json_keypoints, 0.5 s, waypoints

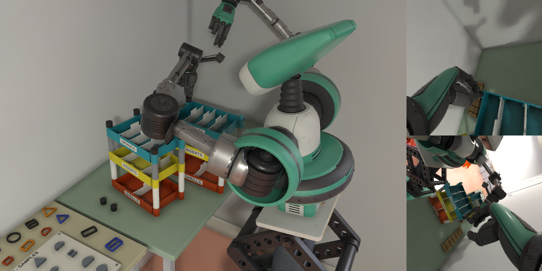R 450 -346 434, 28 17 -95, -37 93 6, 16, tips 15 31 124, 24 63 126, 6 62 126, -10 41 66, -22 39 60. L 479 -185 281, 0 0 -100, -62 78 0, 0, tips 16 -43 122, 23 -53 124, 6 -53 123, -10 -41 65, -21 -39 59. Base. Camera -197 1023 978, 38 -75 -53, -88 -47 3
{"right": {"points": [416.3, -366.4, 547.1, 456.2, -362.9, 432.6, 442.9, -329.4, 434.6], "thumb": [15.1, 31.2, 124.5], "index": [23.6, 62.7, 125.7], "middle": [6.5, 62.0, 125.7], "ring": [-10.2, 40.6, 66.0], "little": [-21.8, 38.8, 59.7]}, "left": {"points": [479.1, -185.1, 400.7, 472.8, -177.1, 280.7, 485.3, -192.8, 280.7], "thumb": [15.6, -43.2, 122.1], "index": [22.8, -53.5, 123.9], "middle": [5.9, -52.9, 123.5], "ring": [-10.1, -40.5, 64.8], "little": [-21.4, -39.3, 58.5]}, "base": [0.0, 0.0, 0.000]}

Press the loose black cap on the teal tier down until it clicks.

{"right": {"points": [416.4, -366.2, 547.1, 456.4, -362.9, 432.5, 443.0, -329.2, 434.6], "thumb": [15.3, 31.3, 124.5], "index": [23.7, 63.0, 125.7], "middle": [6.5, 62.1, 125.7], "ring": [-10.3, 40.8, 65.8], "little": [-21.5, 38.7, 59.7]}, "left": {"points": [480.5, -188.0, 378.0, 472.0, -177.1, 258.4, 484.4, -192.8, 257.7], "thumb": [15.4, -43.9, 122.5], "index": [22.5, -53.0, 124.1], "middle": [6.1, -53.4, 123.7], "ring": [-9.9, -41.3, 59.4], "little": [-21.0, -40.4, 54.2]}, "base": [0.1, 0.0, 0.000]}
